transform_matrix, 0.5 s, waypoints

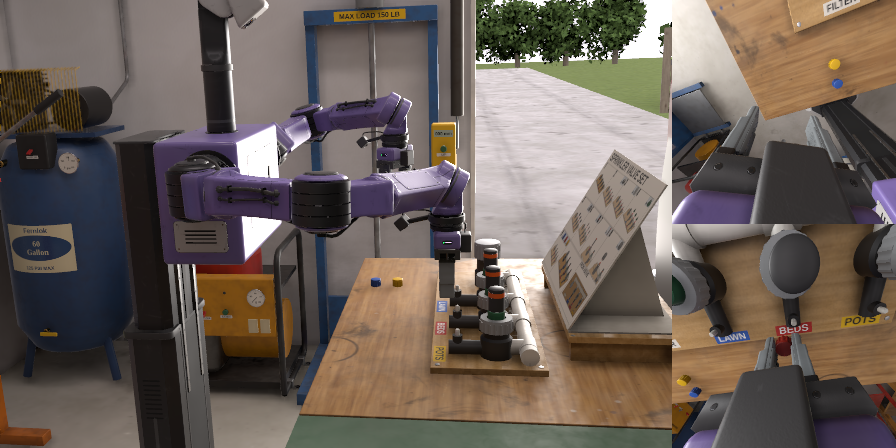R 519 -109 82, 0 0 -100, 4 -100 0, 23. L 390 309 186, 0 0 -100, -49 -87 0, 69. Base. Camera 536 -1516 553, -16 96 -23, 99 15 -4
right matrix: 0.999 0.037 -0.005 0.519 0.037 -0.999 0.004 -0.109 -0.004 -0.004 -1.000 0.082; gripper: 0.023
left matrix: 0.872 -0.489 0.001 0.390 -0.489 -0.872 -0.005 0.309 0.003 0.004 -1.000 0.186; gripper: 0.069
base: 0.000 0.000 0.000

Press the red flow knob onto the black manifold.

right matrix: 1.000 0.002 -0.005 0.540 0.002 -1.000 0.004 -0.127 -0.005 -0.004 -1.000 0.076; gripper: 0.000
left matrix: 0.872 -0.489 0.001 0.390 -0.489 -0.872 -0.005 0.310 0.003 0.004 -1.000 0.186
